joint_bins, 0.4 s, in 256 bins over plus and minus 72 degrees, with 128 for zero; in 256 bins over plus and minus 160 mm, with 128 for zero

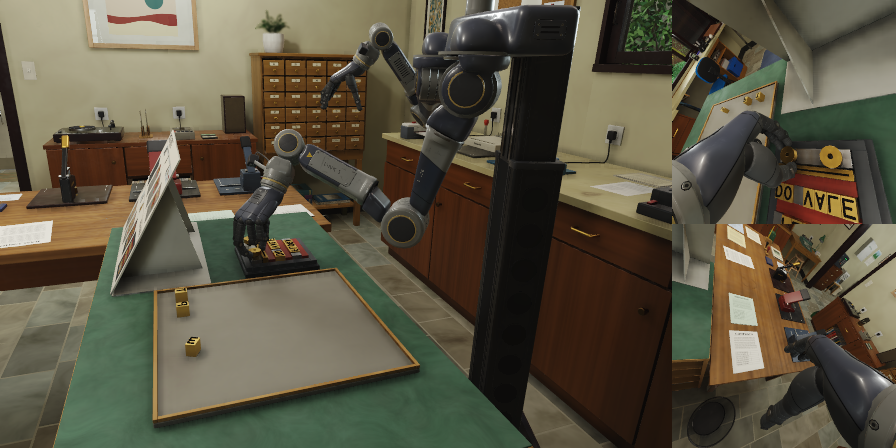R joints 93 72 -43 122 75 -108 27, 340 -401 312, 0 0 -100, 97 -26 0, 96, tips 15 -12 123, 21 106 124, 4 106 125, -13 107 122, -28 104 102. L joints -21 25 4 90 -33 -99 58, 511 166 50, -4 -5 -100, -62 -78 6, 25, tips 15 -26 124, 23 -65 126, 6 -67 125, -10 -40 66, -22 -39 60. Torso joints 582. Base. Camera 297 1156 446, 3 -95 -32, -100 -4 2

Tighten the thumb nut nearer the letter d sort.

128 128 128 128 128 128 128 255 128 128 128 128 128 128 128 128 128 128 128 128 128 128 128 128 128 128 128 128 128 128 11 131 109 121 127 138 124 127 137 124 128 128 126 129 128 127 128 128 128 128
